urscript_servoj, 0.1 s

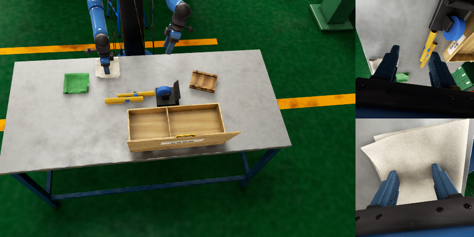R joints -4 -7 97 0 -90 -84, 391 -195 876, 0 -1 -100, -100 4 0, 59. L joints 1 -1 123 21 -106 -84, 456 144 1071, 24 -34 -91, 97 0 26, 54. Torso joints 836. Base. Camera 1534 -88 2312, -46 15 -88, 18 98 8
servoj([-0.0718, -0.1188, 1.6927, -0.0068, -1.5717, -1.4599]) # right
rq_move(96) # right
servoj([0.0122, -0.0125, 2.1403, 0.3662, -1.8502, -1.4739]) # left
rq_move(109) # left
set_torso([0.836])
set_base([0.000, 0.000, 0.0000])

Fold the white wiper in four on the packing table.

servoj([-0.0759, -0.1567, 1.7223, -0.0060, -1.5720, -1.4560]) # right
servoj([0.0115, -0.0115, 2.1398, 0.3658, -1.8506, -1.4731]) # left
set_base([0.000, 0.000, 0.0003])
